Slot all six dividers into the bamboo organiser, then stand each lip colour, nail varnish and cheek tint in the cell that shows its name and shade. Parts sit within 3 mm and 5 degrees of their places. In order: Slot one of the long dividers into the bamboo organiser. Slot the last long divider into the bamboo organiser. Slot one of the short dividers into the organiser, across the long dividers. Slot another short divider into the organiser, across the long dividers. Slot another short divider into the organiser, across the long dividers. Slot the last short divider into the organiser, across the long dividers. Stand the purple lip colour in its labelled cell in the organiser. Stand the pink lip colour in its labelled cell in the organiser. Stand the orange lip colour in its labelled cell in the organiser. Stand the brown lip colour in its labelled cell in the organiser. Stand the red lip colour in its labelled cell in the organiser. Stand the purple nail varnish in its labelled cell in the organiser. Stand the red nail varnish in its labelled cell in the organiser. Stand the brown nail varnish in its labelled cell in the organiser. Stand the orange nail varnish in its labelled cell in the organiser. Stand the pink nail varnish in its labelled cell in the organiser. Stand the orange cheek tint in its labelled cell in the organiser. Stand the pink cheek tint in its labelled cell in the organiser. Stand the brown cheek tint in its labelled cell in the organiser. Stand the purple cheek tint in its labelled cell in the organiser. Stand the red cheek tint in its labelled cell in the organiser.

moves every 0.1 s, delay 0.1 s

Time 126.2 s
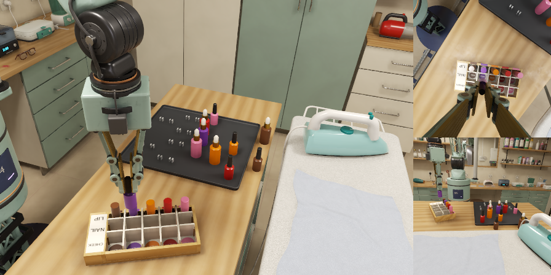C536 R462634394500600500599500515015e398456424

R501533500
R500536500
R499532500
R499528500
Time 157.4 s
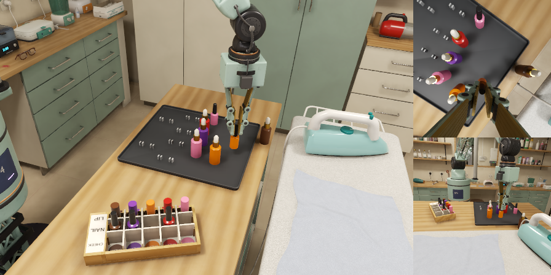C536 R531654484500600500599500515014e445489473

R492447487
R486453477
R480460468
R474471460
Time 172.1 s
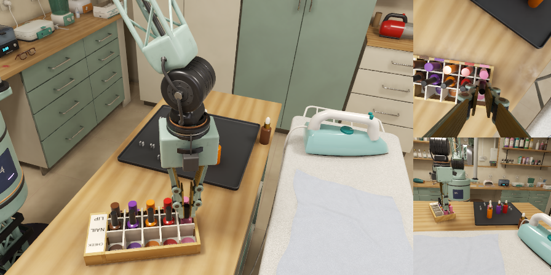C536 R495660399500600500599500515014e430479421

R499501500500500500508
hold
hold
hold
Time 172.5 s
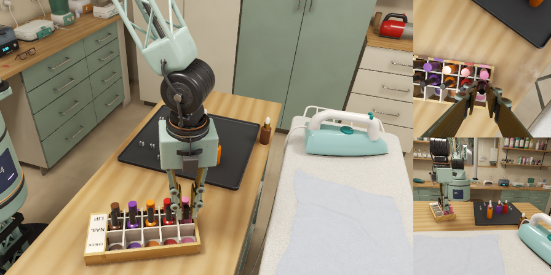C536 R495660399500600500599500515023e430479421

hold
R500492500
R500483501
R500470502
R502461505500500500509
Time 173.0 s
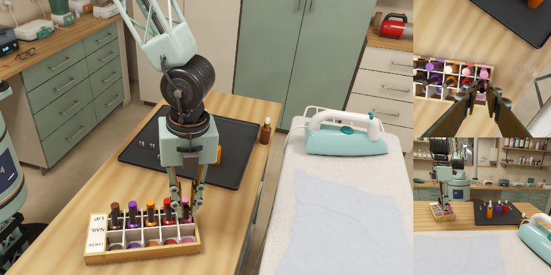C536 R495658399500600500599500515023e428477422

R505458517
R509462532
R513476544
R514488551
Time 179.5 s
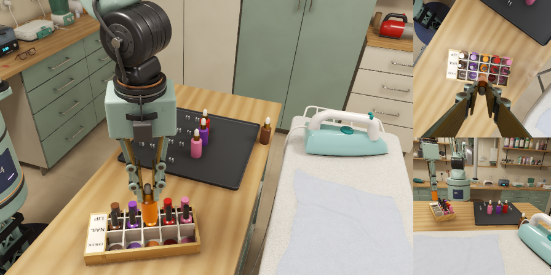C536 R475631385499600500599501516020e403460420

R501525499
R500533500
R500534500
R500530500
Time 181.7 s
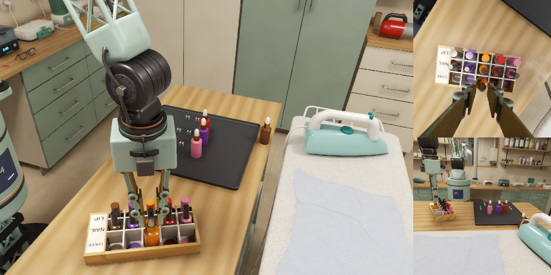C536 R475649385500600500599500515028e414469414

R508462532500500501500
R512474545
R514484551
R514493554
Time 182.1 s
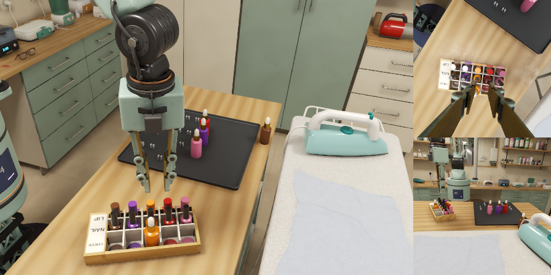C536 R478635400500600499599500515032e407460425

R514498555
R514501556
R514503555
R514504555
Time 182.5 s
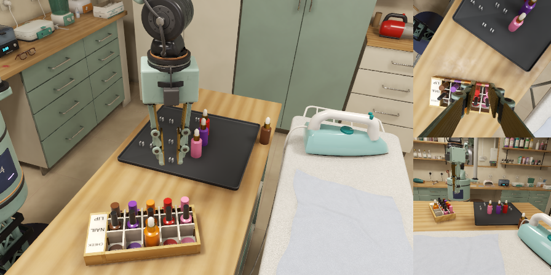C536 R485634422499600498599501515032e409459438

R514505555
R514506555
R514507555
R514507555
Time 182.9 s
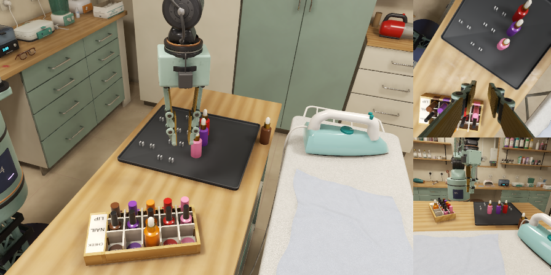C536 R490635442499600498599501515032e413461450

R514508555
R513510555
R513512552
R511515543
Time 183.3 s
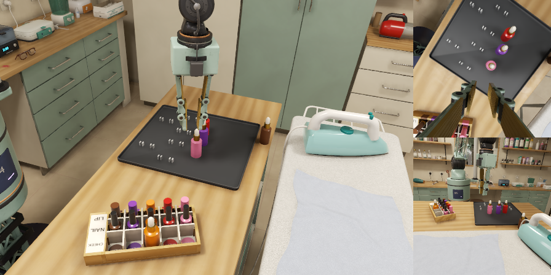C536 R496638465499600498599501515032e419465462

R508516533
R505516519
R502512508
R500507502
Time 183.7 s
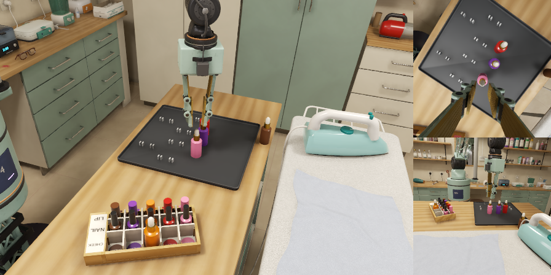C536 R499645479499600499599501515032e424469471

hold
hold
hold
R500506500
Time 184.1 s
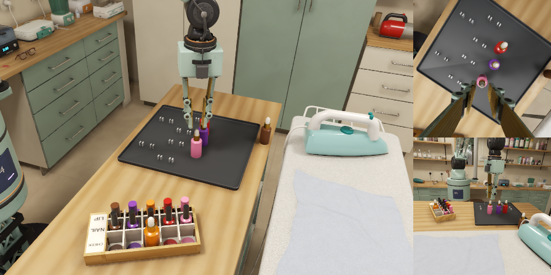C536 R499646479500600500599500515032e425470470

R499513500
R499522500
R500526500
R500524500
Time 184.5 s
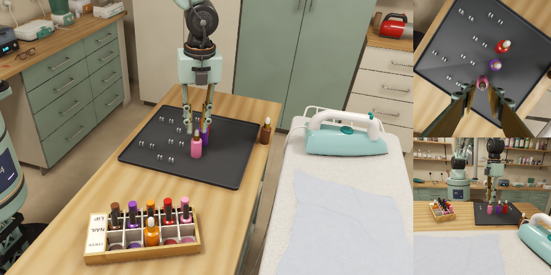C536 R499652479499600500599501515032e428473471

R500518500
R500508500
R500504500
hold
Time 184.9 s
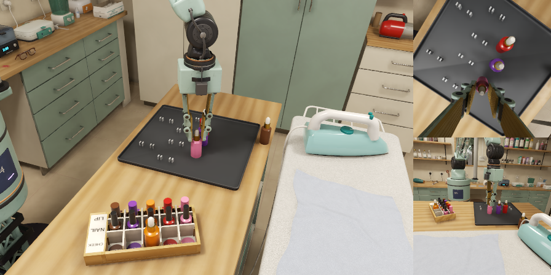C536 R499659479499600500599501515032e433477471

R500500500500500500483
hold
hold
hold
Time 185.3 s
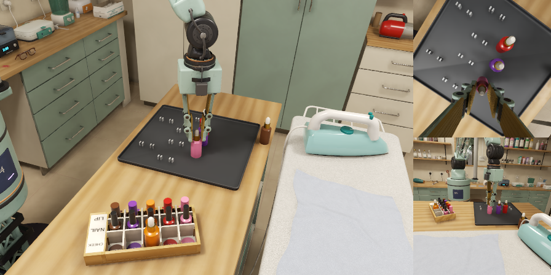C536 R499659479499600500599501515030e433477471

hold
hold
R500500500500500500494
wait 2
R500493500
R500484499
R499471496
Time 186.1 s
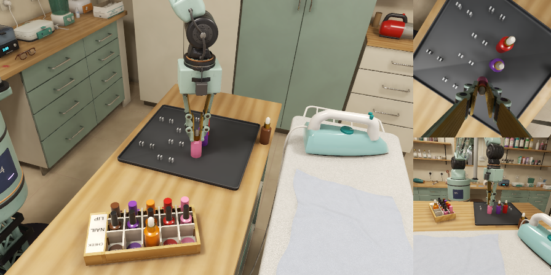C536 R499659479499600500599501515020e433477471

R499465489
R499468472500500500500
R500478455
R499485446
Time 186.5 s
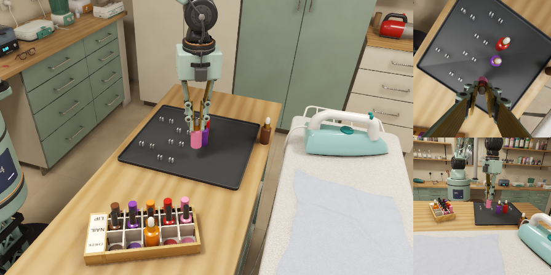C536 R499645474500600500599500516020e424469467

R499485445
R499485446
R499487446
R498487445
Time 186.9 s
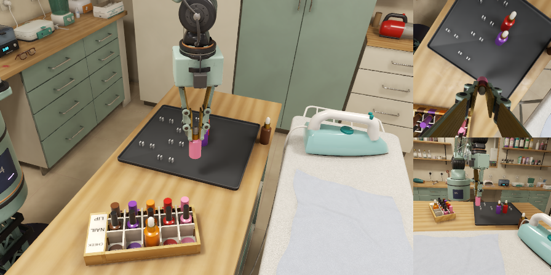C536 R498639451500600502599499516020e420466453

R499486445
R499486445
R499487444
R499488444
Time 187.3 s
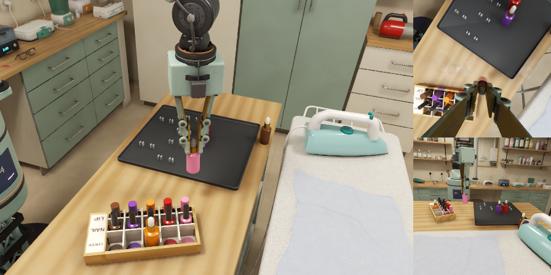C536 R498633428500600502599500516020e416464441

R499488445
R499489446
R499490447
R499492454
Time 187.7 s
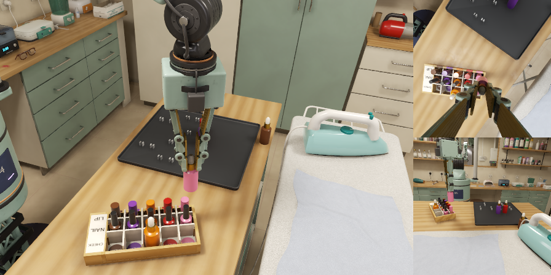C536 R497628405500600502599500516020e413464430

R500495463
R500501477
R500505489
hold
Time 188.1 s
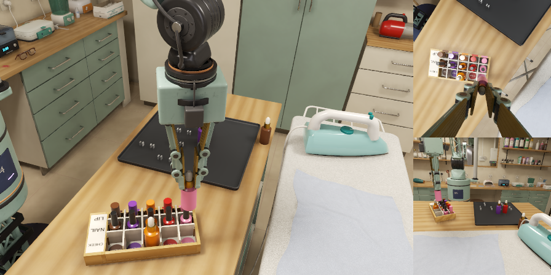C536 R496625390500600501599500515020e413465422

R500501500
hold
hold
R501506500
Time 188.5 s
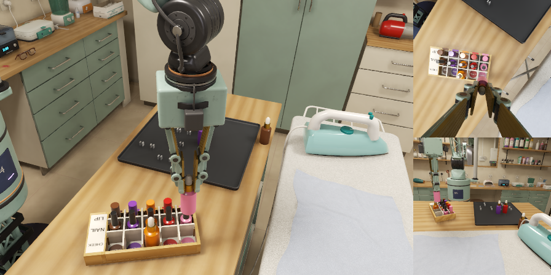C536 R496627388500600500599500516020e413465422

R501515500
R501529500
R500538500
R500541500
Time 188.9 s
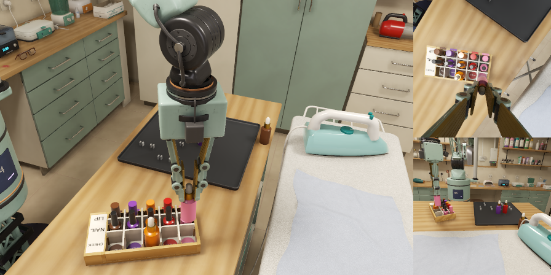C536 R497635388499600500599501516020e417468420

R499539500
R500533500
R500528500
R500522500
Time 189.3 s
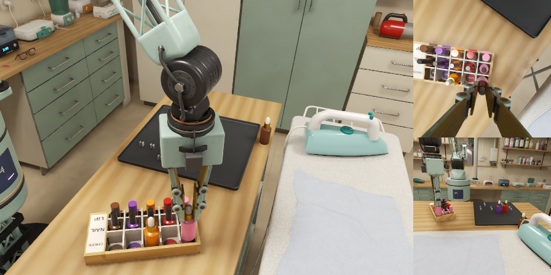C536 R497651388500600500599500516020e425476417

R500519500
R499511501
R499504501500500500510
R500501500500500500508
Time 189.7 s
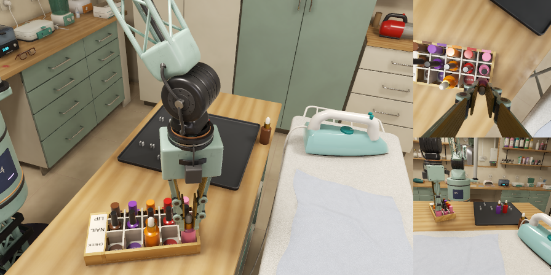C536 R496658388500600500599500516020e429480415

hold
hold
hold
hold
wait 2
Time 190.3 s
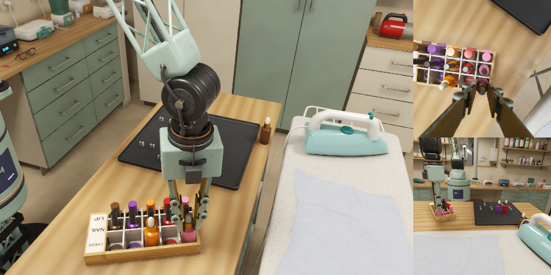C536 R497658388500600500599500516028e429480415

R500493500
R500484500
R500469501
R501459503500500500504
R506454511
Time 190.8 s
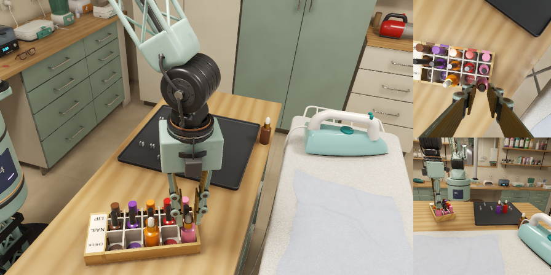C536 R497651388500600500599500516028e426477417

R512457522
R520470535
R524483543
R527497548
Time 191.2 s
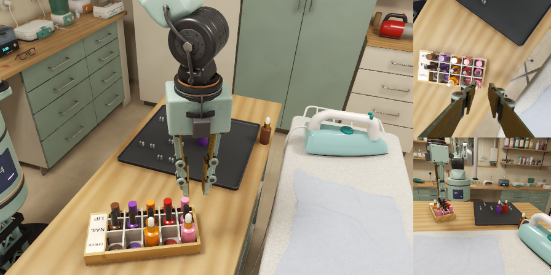C536 R501634397500600500599500515032e419469425

R527503550
R527506550
R528506549
R528505549
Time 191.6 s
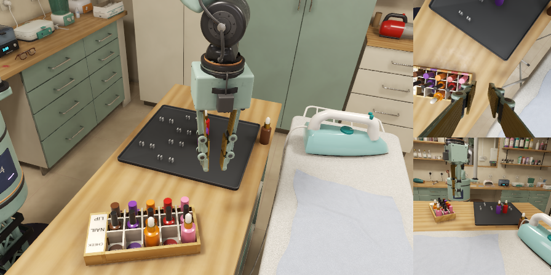C536 R513634417499600499599501515032e426472436

R527506549
R527507549
R527506549
R527505548
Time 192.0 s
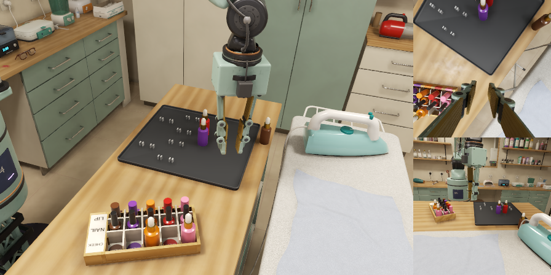C536 R524636437499600499599501515032e434477447

R527505548
R527506549
R527506549
R528506549
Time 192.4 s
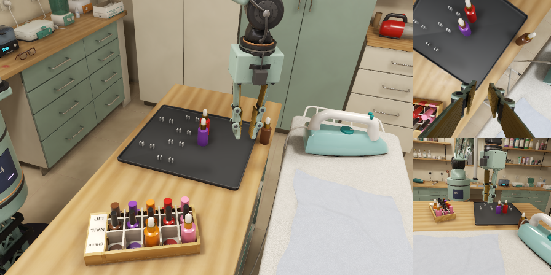C536 R534638455499600499599502515032e441484458

R527506549
R527507549
R527506548
R527507547
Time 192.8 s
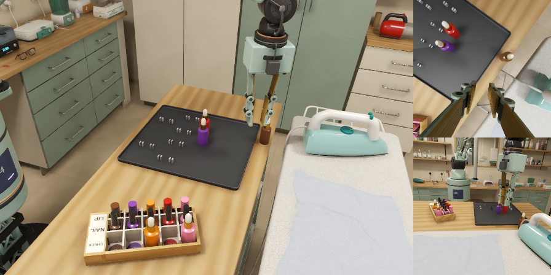C536 R547640479499600499599502515032e449493470

R526507545
R522508540
R517508531
R511508519
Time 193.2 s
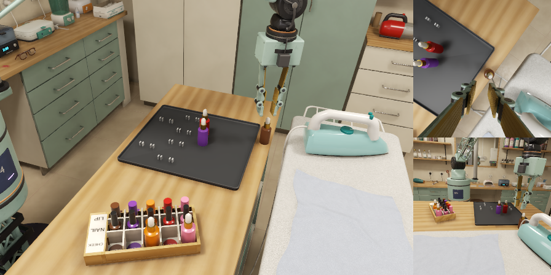C536 R558643497498600499599502515032e456504481

R506508508
R501505502
R500502500
hold
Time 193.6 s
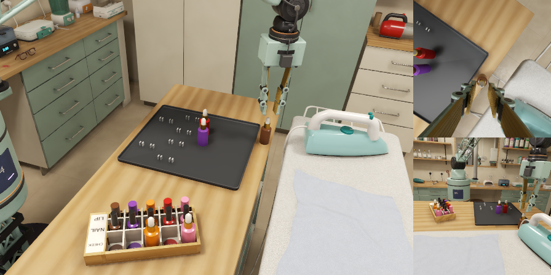C536 R561646503499600499599501515032e458509484

hold
R500506500
R500514499
R500525499
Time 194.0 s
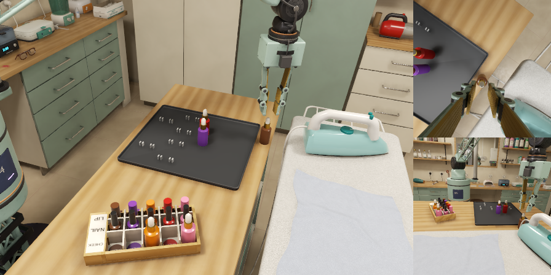C536 R561646503500600500599500516032e458508483

R500530500
R500526501
R500518500
R500509500
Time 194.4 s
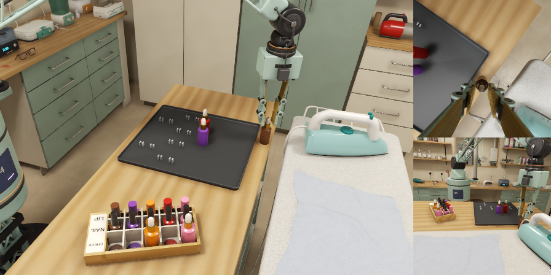C536 R561658503499600500599501516032e461514484

hold
R500501500
hold
R500500500500500500483
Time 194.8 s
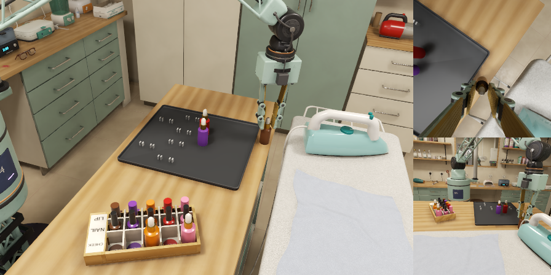C536 R561660503500600500599500516032e462515484

hold
hold
hold
hold
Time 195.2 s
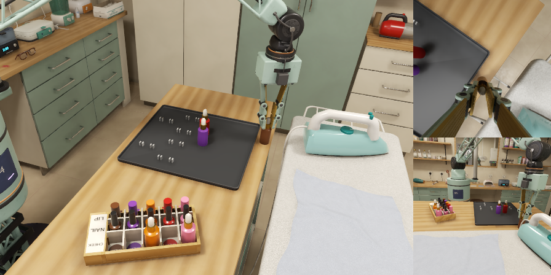C536 R561660503500600500599500516020e462515484

hold
R500500500500500500494
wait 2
R500493500
R499484499
R497472497
R493466492
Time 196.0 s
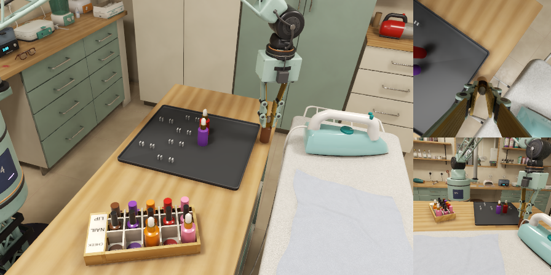C536 R561657502500600500599500516020e461513484

R481472479
R470481465
R465489458
R464490458
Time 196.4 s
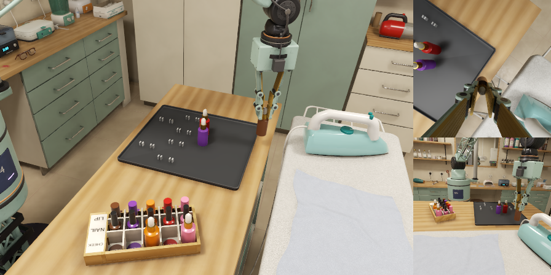C536 R553646494501600500599499516020e453500479

R464491458
R463490458
R464490458
R463491459
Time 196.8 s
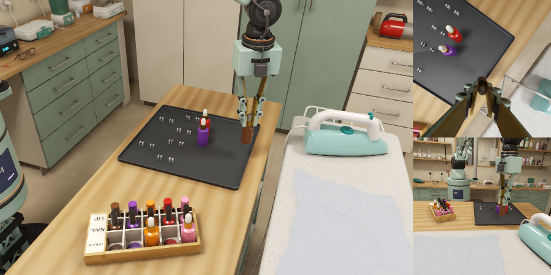C536 R538642477502600501599498516020e443486468

R464492459
R464492458
R464492458
R464492458
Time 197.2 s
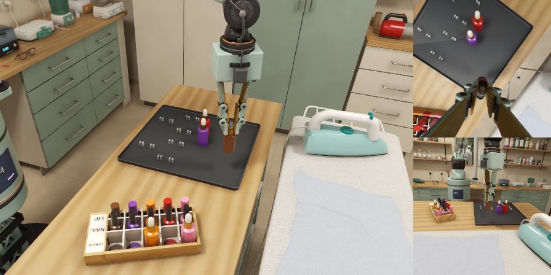C536 R522639459502600501599498515020e432476458

R464491458
R464491458
R463492457
R464492458
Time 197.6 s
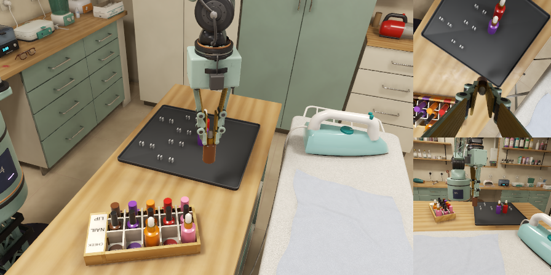C536 R509636444502600501599498515020e422467449

R464492458
R464492458
R464492458
R465492458
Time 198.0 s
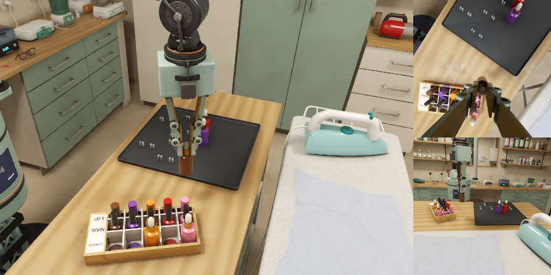C536 R491632424501600501599498515020e411461440

R464492457
R464493457
R464493458
R464493458
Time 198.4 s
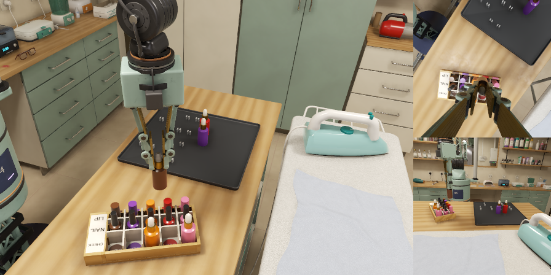C536 R476629407501600501599498516020e400456431

R465493458
R466494459
R471496465
R477498472
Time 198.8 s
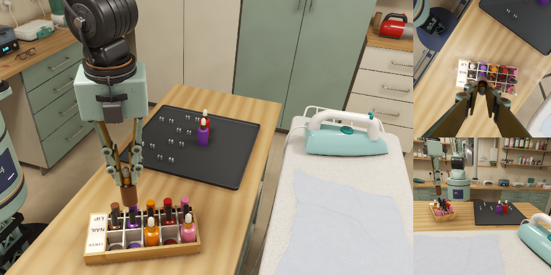C536 R460626390501600501599498516020e390452424

R486502482
R494505491
R499505497
hold
